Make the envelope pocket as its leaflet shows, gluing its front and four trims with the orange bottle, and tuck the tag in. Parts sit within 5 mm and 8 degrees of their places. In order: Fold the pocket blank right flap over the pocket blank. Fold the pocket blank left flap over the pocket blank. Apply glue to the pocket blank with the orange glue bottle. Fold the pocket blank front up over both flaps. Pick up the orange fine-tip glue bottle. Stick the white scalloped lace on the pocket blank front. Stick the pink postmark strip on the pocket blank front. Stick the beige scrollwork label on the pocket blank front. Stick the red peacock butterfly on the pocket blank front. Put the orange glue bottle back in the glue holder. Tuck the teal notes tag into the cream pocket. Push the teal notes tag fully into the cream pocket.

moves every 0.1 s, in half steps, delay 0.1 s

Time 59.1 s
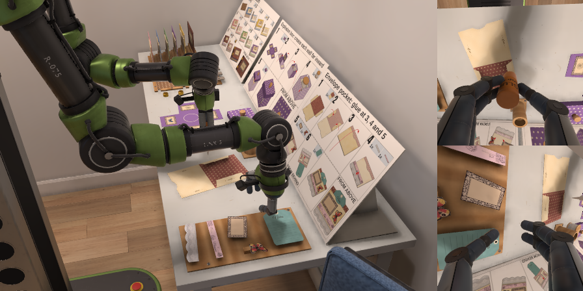C535 R522689456481588543465453581036t500473645i512526646m488526646e445618421 L488679518501600497489503599021t500519645i512482646m488481647e405621520

L497516499
L497530499500498500500
L496534500
L497530499
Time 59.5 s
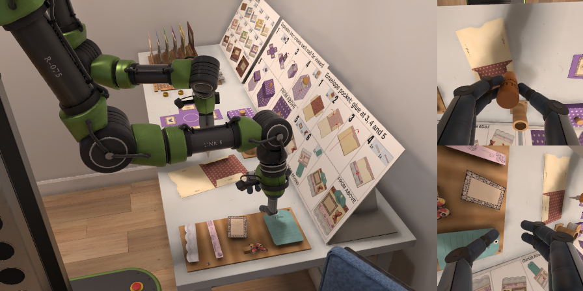C535 R522689456482588543465453581036t500473645i512526646m488526646e445618421 L488683518501600497489503599021t500519645i512482646m488481647e405621519

L498518501
hold
L509500505
L516498509
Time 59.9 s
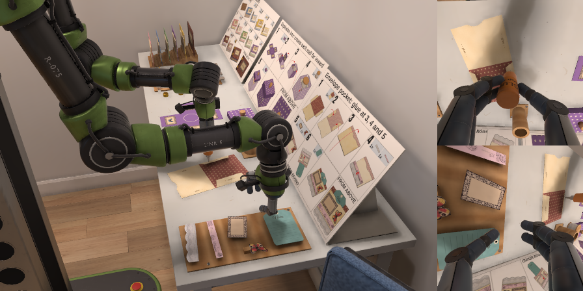C535 R522689456482588543465453581036t500473645i512526646m488526646e445618421 L488685518501600497489503599021t500519645i512482646m488481647e405621519

L527498513
L529498512t500485494i500513495
L529498514
L527498513
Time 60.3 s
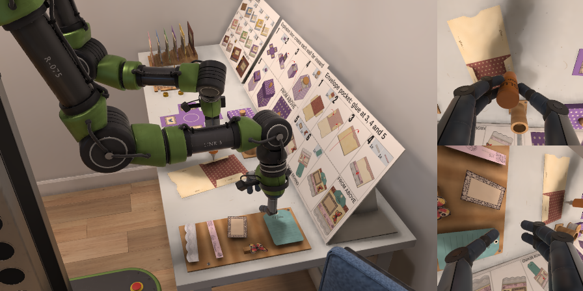C535 R522689456482588543465453581036t500473645i512526646m488526646e445618421 L493685521501600497489503599020t500519645i512482646m488481647e410621519

L527498513
L526498511
L518498508
L510496503
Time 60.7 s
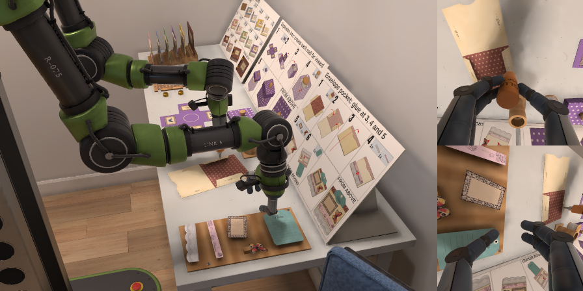C535 R522689456482588543465453581036t500473645i512526646m488526646e444618421 L498685523501600497489503599020t500519645i512482646m488481647e415620519

L503484492
L507472480
L517474457
L527486438
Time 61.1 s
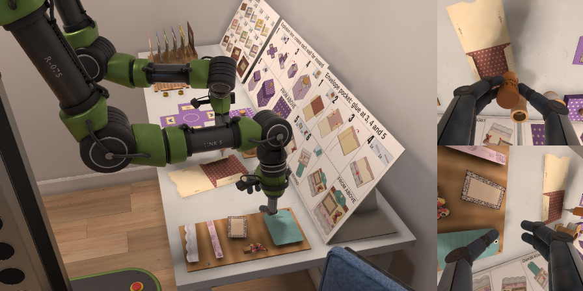C535 R522689456482588543465453581036t500473645i512526646m488526646e444618421 L500682520501600497489503599020t500519645i512482646m488481647e416620518

L533498422
L535502419
L533502420
L529504428
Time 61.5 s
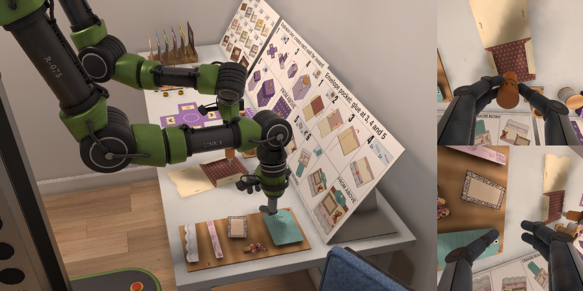C535 R523689456482588543465453581036t500473645i512526646m488526646e445618421 L506682506501600497489503599020t500519645i512482646m488481647e425617513

L520512449
L510518472
L503516490
L497508497
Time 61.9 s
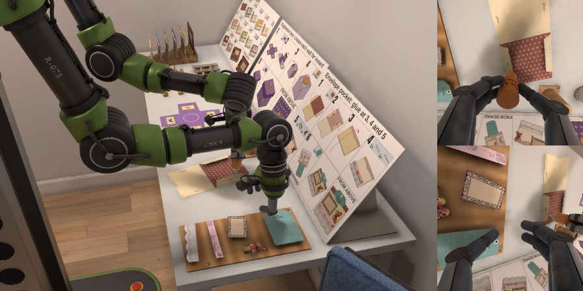C535 R522689456482588543465453581036t500473645i512526646m488526646e444618421 L509685499501600497488503599020t500519645i512482646m488481647e430615510

L488502496
L477500492
L470498490
L470498488
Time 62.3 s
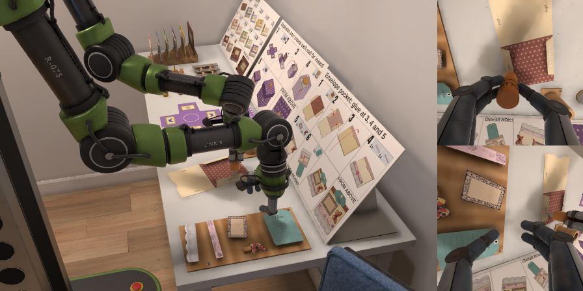C535 R522689456482588543465453581036t500473645i512526646m488526646e444618421 L507686498501600497489503599020t500519645i512482646m488481647e427616510

L469498487
L467500487
L469498487
L470498488
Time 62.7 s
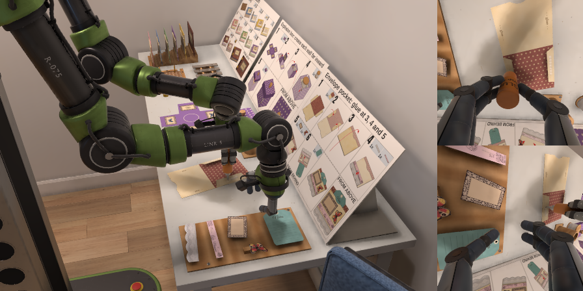C535 R522689456482588543465453581036t500473645i512526646m488526646e444618421 L502685496501600497489503599020t500519645i512482646m488481647e423617511

L477498492
L488496496
L496484500
L498472501
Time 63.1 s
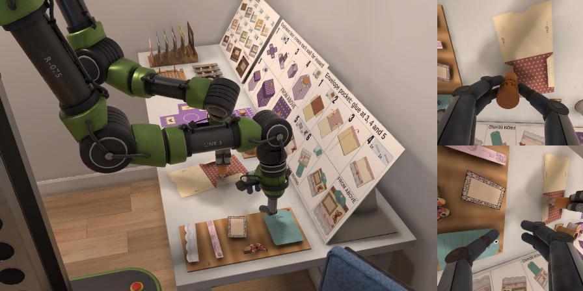C535 R522689456482588543465453581036t500473645i512526646m488526646e444618421 L499685495501600497489503599020t500519645i512482646m488481647e421618511

L498474501t500486495
L498484501
hold
hold
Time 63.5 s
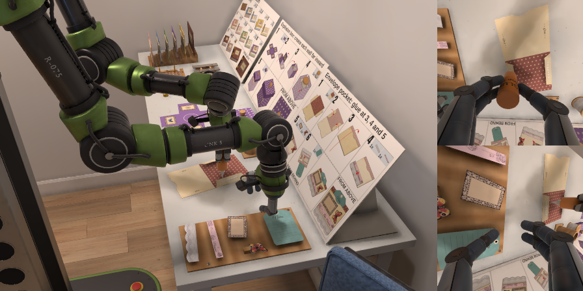C535 R522689456482588543465453581036t500473645i512526646m488526646e445618421 L499681495501600497489503599020t500519645i512482646m488481647e421618511

hold
L517470532
L539442564
L557428594
L561434605
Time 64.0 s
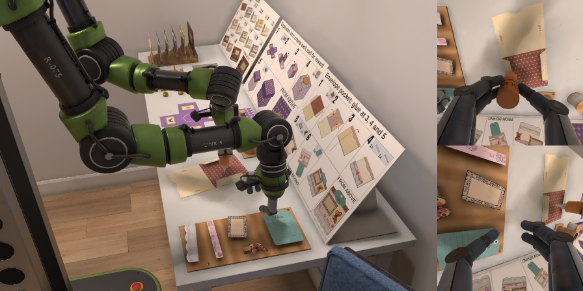C535 R522689456482588543465453581036t500473645i512526646m488526646e444618421 L503676501501600497489503599020t500519645i512482646m488481647e423617513

L565444610
L566454611
L569470613
L563486608503500501500
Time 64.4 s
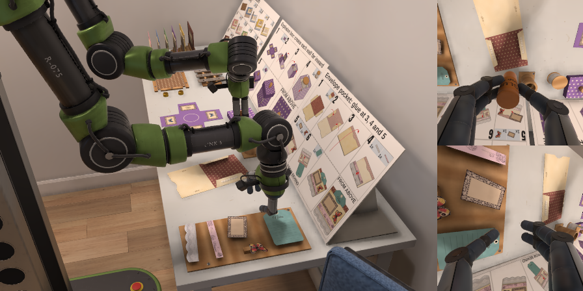C535 R523689456482588543465453581036t500473645i512526646m488526646e444618421 L515666520501600496489504599020t500519645i512482646m488481647e432615517

L544494577
hold
L504498509
hold
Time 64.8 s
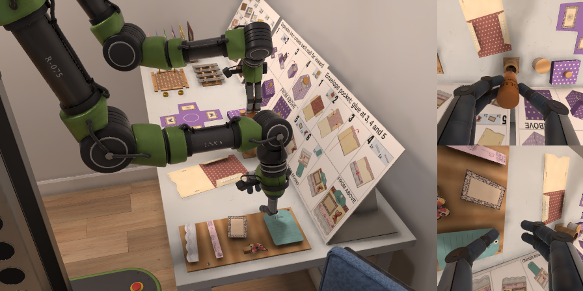C535 R523689456482588543465453581036t500473645i512526646m488526646e444618421 L522666533500600497489503599020t500519645i512482646m488481647e437612520

hold
hold
hold
L498524501499500498500
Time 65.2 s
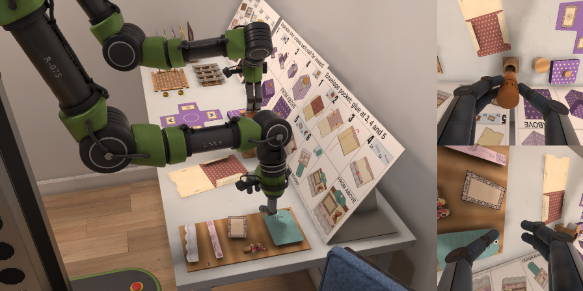C535 R522689456482588543465453581036t500473645i512526646m488526646e444618421 L522665533500600497489503599020t500519645i512482646m488481647e437612520

L497546499
L495558498499500498500
L497552497
L497542499
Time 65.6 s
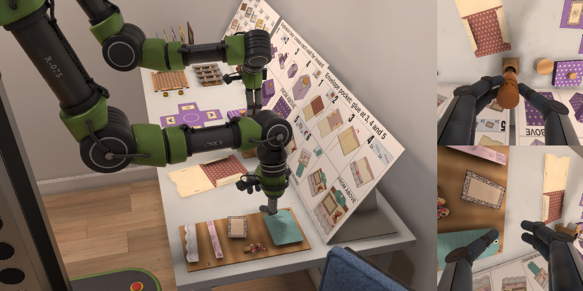C535 R522689456482588543465453581036t500473645i512526646m488526646e444618421 L522673533501600497489503599020t500519645i512482646m488481647e437612520

L498536501
L498530501
L498526501
L497524499
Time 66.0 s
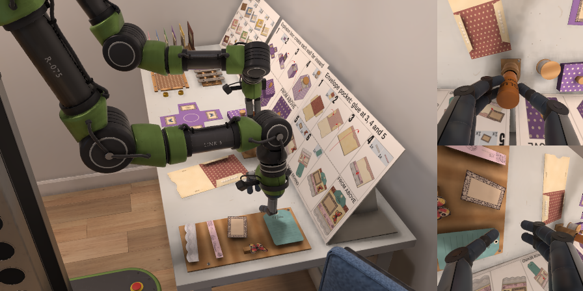C535 R522689456482588543465453581036t500473645i512526646m488526646e444618421 L522680533501600497489503599020t500519645i512482646m488481646e437612520

L497522499499502498500
L497514499
L498506501
hold
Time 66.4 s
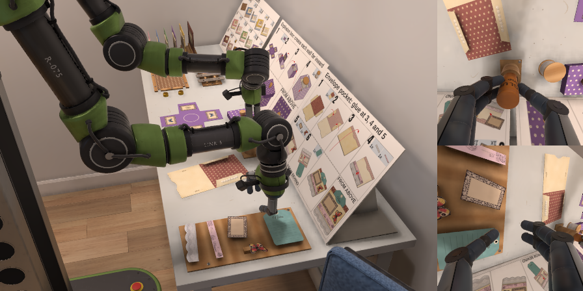C535 R522689456482588543465453581036t500473645i512526646m488526646e444618421 L522683532501600497489503599020t500519645i512482646m488481646e437612520

hold
hold
R494488539503498501500 Lt500493498i500507498m500508498
R489478580505498502500 Lt500499500i500501500m500501500
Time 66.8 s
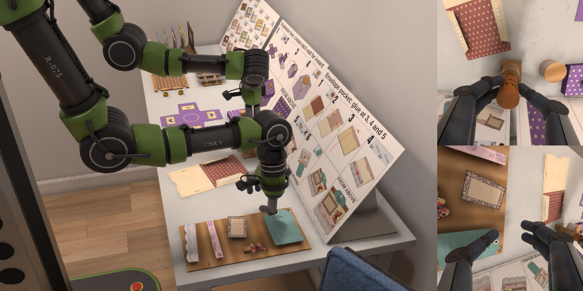C535 R522689456482588543465453581036t500473645i512526646m488526646e445618421 L522684533501600497490503599021t500519645i512482646m488481646e437612520

R485478614508498503500 Lt500501500i500498500m500498500
R484486621510498504500 L498494501t500502500i500497500m500497500
R484496623510498504500 L498474501t500503500i500496500m500496500
R484504621510498504500 L498448501t500506500i500494500m500495500
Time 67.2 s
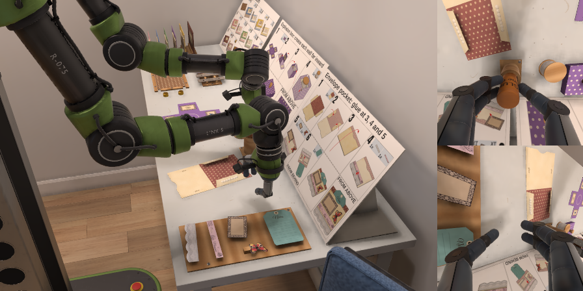C535 R520686475479586547465449578036t500473645i512526646m488526646e448616427 L522683533502600497490503599026t500522646i512479647m488478647e437612520

R484512621510500504500 L496418500500498500500t500505500
R482520617510500504500 L490404496500492500500
R483530614510500504500 L471418481497474497500
R484536605510498504500 L451444464494456491500
